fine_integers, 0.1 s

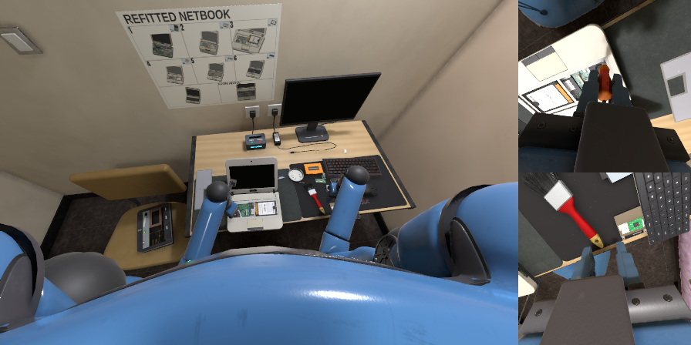R 358 -364 855, -1 1 -100, -18 -98 -1, 32. L 332 109 862, 0 0 -100, 58 82 0, 20. Base. Head -5 60. Camera 96 -5 1614, 49 -4 -87, -8 -100 0
35775,-36359,85513,-31218,2897,95,3244,33238,10914,86177,-9492,-29901,-1,1966,0,0,0,-809,10514

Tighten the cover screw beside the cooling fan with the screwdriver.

35775,-36363,85509,-31217,2897,95,3244,33149,10920,85752,-9508,-29894,-1,14,5,-2,1,-814,10514
